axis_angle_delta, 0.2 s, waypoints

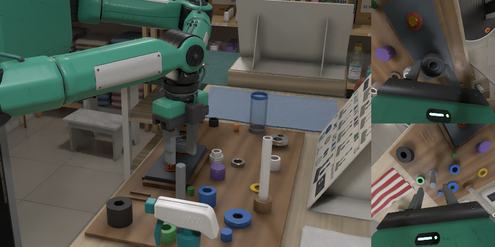R 592 -237 175, 0 0 -100, 45 89 0, 50. L 512 47 64, 0 0 -100, -84 55 0, 57. Base. Camera 860 -1105 619, -26 88 -39, 96 29 1

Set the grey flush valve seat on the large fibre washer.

right position: 0.0 0.0 0.0
left position: 0.0 0.0 -0.5; gripper: 4.7
base: 0.0 0.0 0.0
